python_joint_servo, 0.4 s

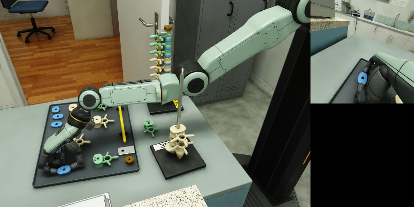R joints 6 50 41 23 -56 -5, 879 19 6, 1 34 -94, 100 -3 0, 23, tips 22 27 129, 22 85 131, 8 52 84, -13 49 75. Torso joints 542. Base. Camera 766 610 686, -26 -75 -60, -95 32 0
arm.servo_j([0.109, 0.872, 0.721, 0.398, -0.975, -0.083])
arm.gripper.move(0.023)
arm.move_thumb(0.022, 0.027, 0.129)
arm.move_index(0.022, 0.085, 0.131)
arm.move_middle(0.008, 0.052, 0.084)
arm.move_ring(-0.013, 0.049, 0.075)
torso.move(0.542)
base.move(0.000, 0.000, 0.000)

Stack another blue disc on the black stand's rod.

arm.servo_j([0.110, 0.870, 0.807, 0.379, -1.053, -0.046])
arm.gripper.move(0.020)
arm.move_thumb(0.022, 0.028, 0.128)
arm.move_index(0.022, 0.083, 0.130)
arm.move_middle(0.008, 0.052, 0.083)
arm.move_ring(-0.013, 0.050, 0.073)
